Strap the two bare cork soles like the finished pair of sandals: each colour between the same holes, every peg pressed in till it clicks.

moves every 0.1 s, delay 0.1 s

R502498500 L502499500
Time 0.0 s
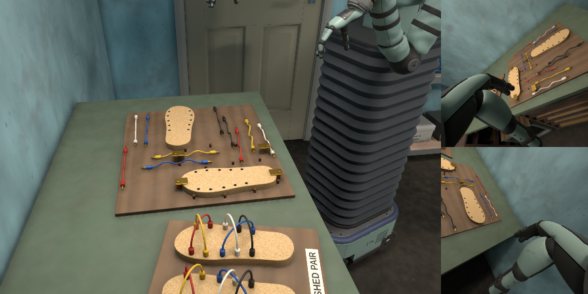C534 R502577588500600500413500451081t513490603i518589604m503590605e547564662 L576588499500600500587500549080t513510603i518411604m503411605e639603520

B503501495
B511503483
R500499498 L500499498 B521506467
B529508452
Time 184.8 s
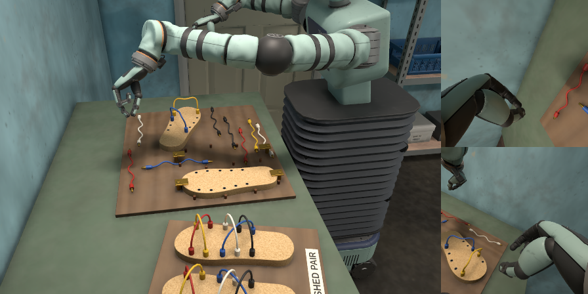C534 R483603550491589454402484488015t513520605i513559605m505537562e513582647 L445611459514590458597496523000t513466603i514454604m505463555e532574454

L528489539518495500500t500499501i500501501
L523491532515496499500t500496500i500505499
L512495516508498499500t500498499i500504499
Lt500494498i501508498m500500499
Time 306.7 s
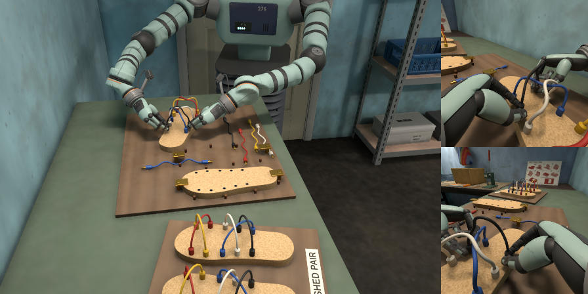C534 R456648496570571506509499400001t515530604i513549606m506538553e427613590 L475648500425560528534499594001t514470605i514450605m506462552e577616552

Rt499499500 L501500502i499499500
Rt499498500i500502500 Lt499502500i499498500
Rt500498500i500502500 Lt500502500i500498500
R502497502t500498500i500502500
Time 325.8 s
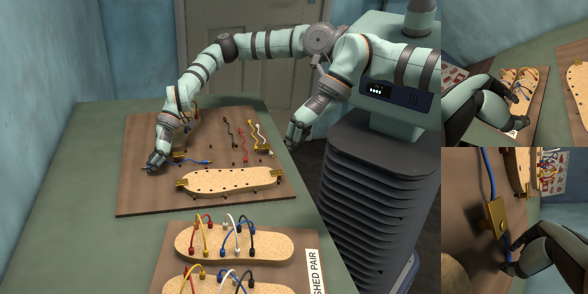C534 R450654454441580488518498402012t511522604i513557605m506537562e504602545 L538605410488598518571496570015t512480605i513441605m506464562e622562376

Rt502503500i500498500
Rt501505500i500495500
hold
Rt502506500i501494500
Rt502505500i501493500
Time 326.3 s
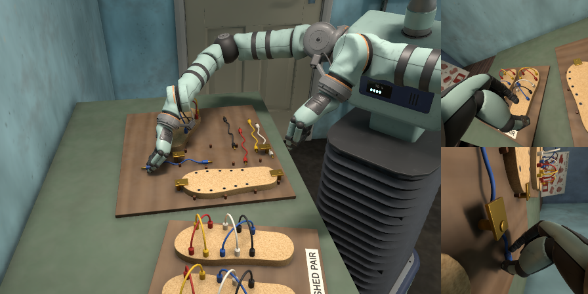C534 R450654454441580488518498402008t511525605i512555606m506537562e504602545 L538605410488598518571496570015t512480605i513441605m506464562e622562376

Rt501505500i501492500
Rt501506500i501491499
R500501501t501506500i502489499
Rt501506500i502489498
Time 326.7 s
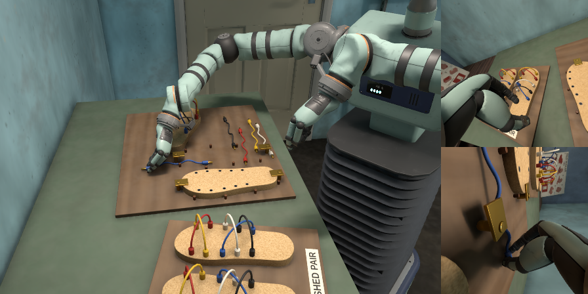C534 R451654454441580488518498402001t512530605i513552607m506537562e504602545 L538605410488598518571496570015t512480605i513441605m506464562e622562376

Rt501503499i502491498
Rt501507497i502488496m500500499
Rt501508497i502487496m500500497
Rt501509497i502486496
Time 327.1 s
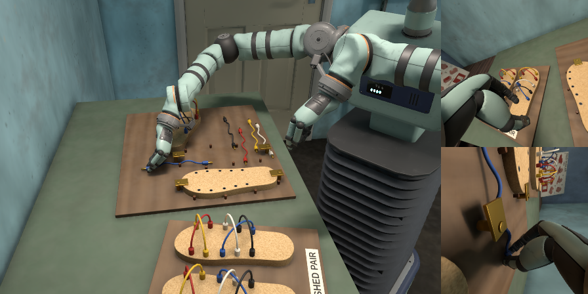C534 R451654454441580488518498402000t512532605i513551607m506537561e504602545 L538605410488598518571496570015t512480605i513441605m506464562e622562376

Rm500500497
Rm500500497
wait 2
Rm500500498
hold
R495501501500501501500
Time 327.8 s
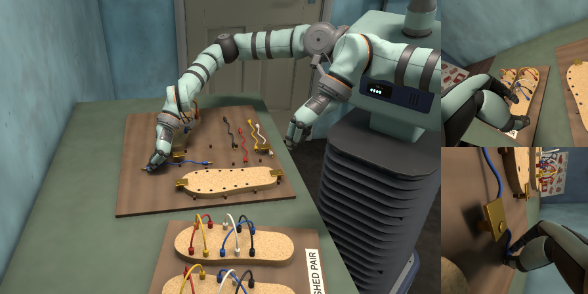C534 R451654454441580488518498402000t512532605i513551607m506537556e504602545 L538605410488598518571496570015t512480605i513441605m506464562e622562376

R490501501m500501498
R482501500501501502500
R474501499501502503500
R470501498501503503500
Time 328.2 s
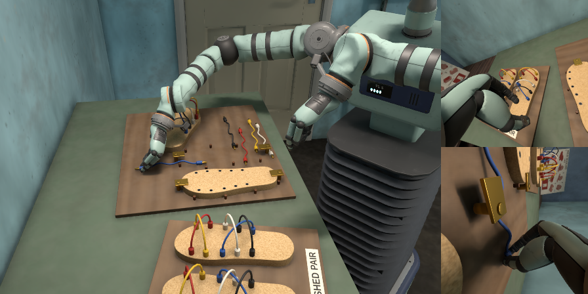C534 R443654453439578489516498401000t512531605i513549607m506538554e503604541 L538605410488598518571496570015t512480605i513441605m506464562e622562376

R470501498501503503500
R473502498501502503500
R477502499t501507498i501491497
R482503499t500502499i500497499
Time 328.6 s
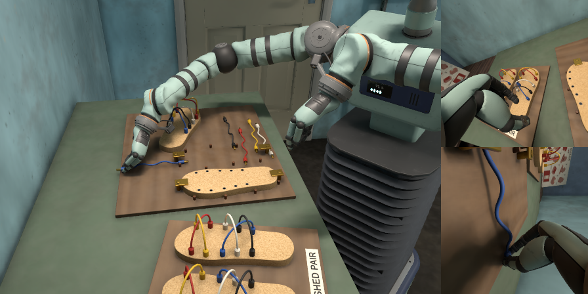C534 R431654452436576491514499401000t512530605i513549607m506538554e502608533 L538605410488598518571496570015t512480605i513441605m506464562e622562376

R487504500t500499500i500501500
R494501500i500502500
R499497500t501499500i500502500
Rt500498500i499502500
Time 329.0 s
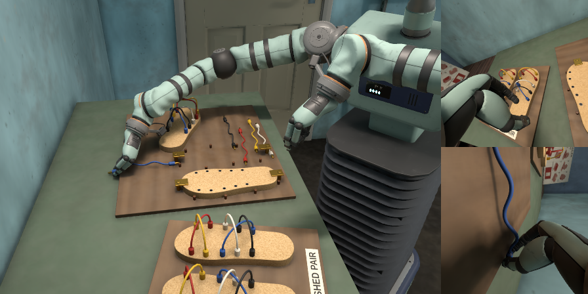C534 R427656452436576491514500401003t512528605i513551607m506538554e502609530 L537606410489598518571496570015t512480605i513441605m506464562e622562376

R502497500500501500500t500495499i499506499m500500501
Rt500495500m500498503
Rt501497500i500503499m500499503
Ri500500499m500498504
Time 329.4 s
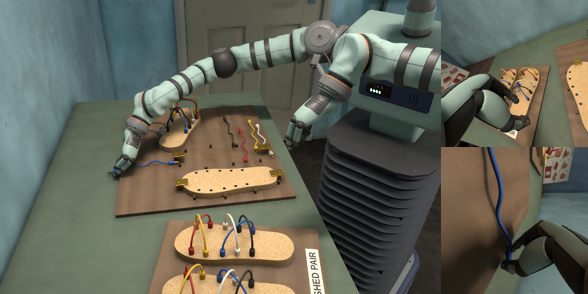C534 R427655452436576492513500401009t512524605i512556606m506537556e502609530 L538605410488598518571496570015t512480605i513441605m506464562e622562376

Ri500498500m499500505
Rt500501500
Ri500499500m500501503
hold
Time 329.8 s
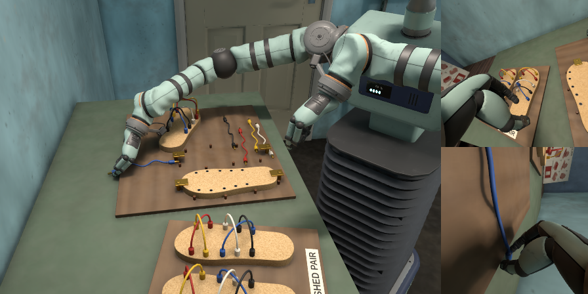C534 R427655452436576492513500401008t513524605i512555606m505536561e502609530 L538605410489598518571496570015t512480605i513441605m506464562e622562376

hold
Rm500500501
hold
Rt500506500i501494500
hold
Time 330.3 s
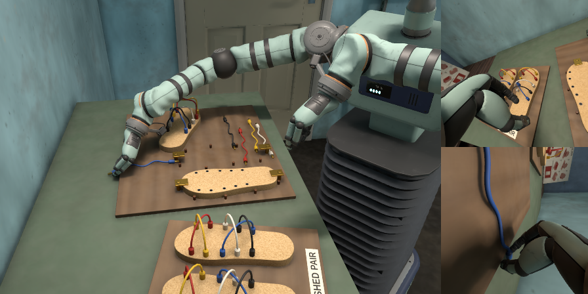C534 R427655452436576492513500401008t513525605i513554605m506536562e502609530 L538605410489598518571496570015t512480605i513441605m506464562e622562376

Rt500506500i501494500
Rt500504500
Rt501506498i501494498
Rt501511496i502489496m500500498
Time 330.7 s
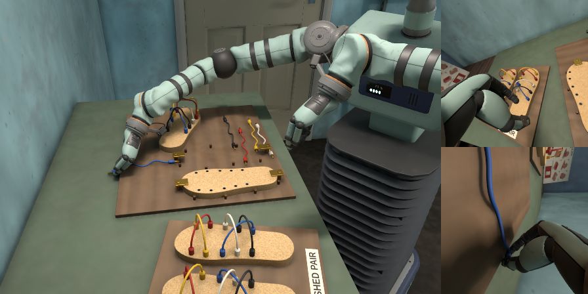C534 R427655452436576492513500401001t513529605i513550606m505536562e502609530 L538605410489598518571496570015t512480605i513441605m506464562e622562376

Rt501515494i502485494m500500497
hold
Rt501515494i502485494m500500497
Rt502515495
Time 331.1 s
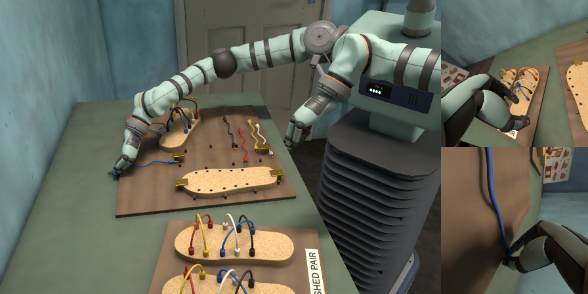C534 R427655452436576492513500401000t512531604i513549606m506536560e502609530 L538606410489598518571496570015t512480605i513441605m506464562e622562376

Rm500500497
hold
hold
R502497500m500500497
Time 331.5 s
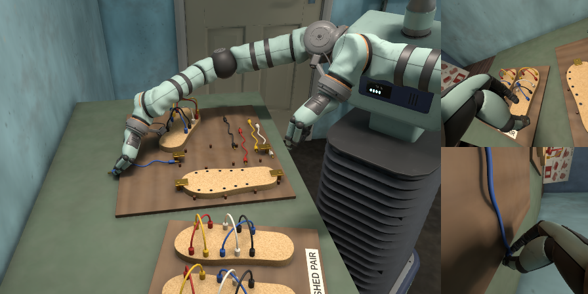C534 R427655452436576492513500401000t512531605i513549605m506537556e502609530 L538605410489598518571496570015t512480605i513441605m506464562e622562376

R502494500
R501491501
R501487501
R502484500m500501499
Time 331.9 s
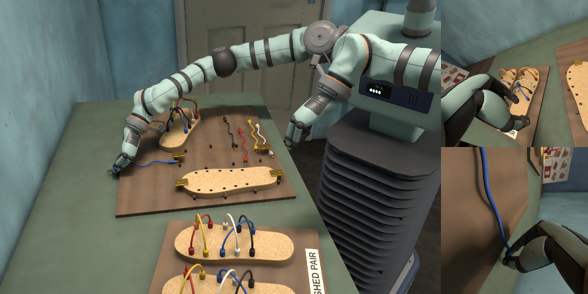C534 R427652452436576492513500401000t512531605i513549605m506537554e502607530 L538606410489598518571496570015t512480605i513441605m506464562e622562376

R502485500
R502488500
R502492500
R502495500
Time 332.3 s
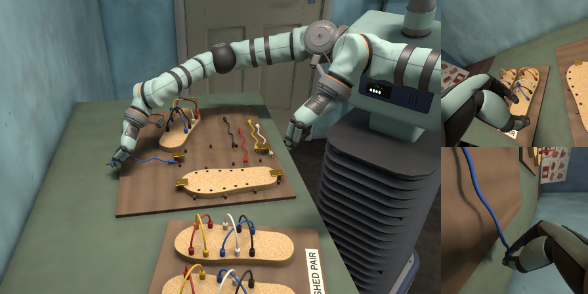C534 R427648452436576492513500401000t512531605i513549605m506538553e501605531 L538605410489598518571496570015t512480605i513441605m506464562e622562376

hold
hold
R502497500
R502495500
R503491501e499494500
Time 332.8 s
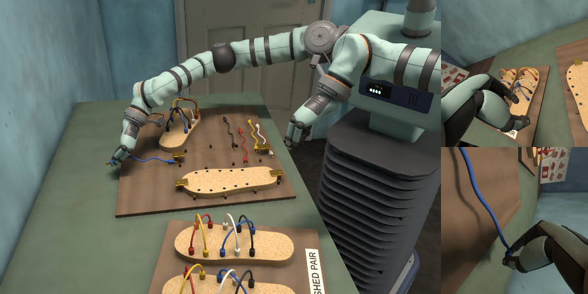C534 R427648452436576492513500401000t512531605i513549605m506538553e501605531 L538606410489598518571496570015t512480605i513441605m506464562e622562376

R505486501
R507479502500501499500
R510474503501502498500
R512470503501503497500
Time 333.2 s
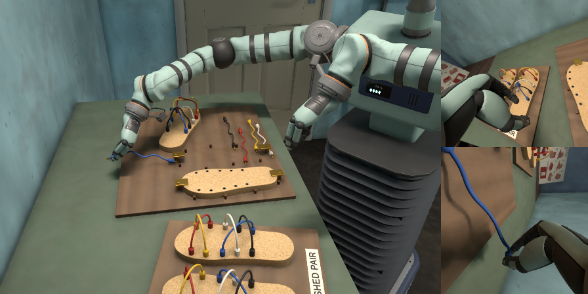C534 R429641453437577492512500401000t512531605i513549605m506538553e501599534 L538606410489598518571496570015t512480605i513441605m506464562e622562376

R514467502501505494500
R515466503501507492500
R516467503501508491500
R519471502501509490500
